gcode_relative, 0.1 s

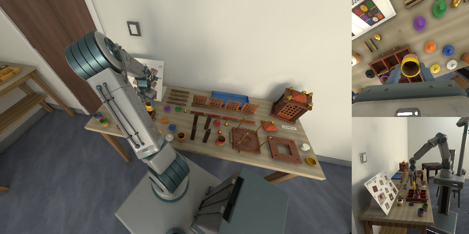R 444 -282 143, 0 0 -100, -100 -5 0, 51. Base. Head -55 52. Camera -32 89 742, 36 -50 -79, -82 -58 0

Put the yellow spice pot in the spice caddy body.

G91 G1 X20.0 Y6.3 Z-5.5 A0.0 B0.1 C4.6 S40.8
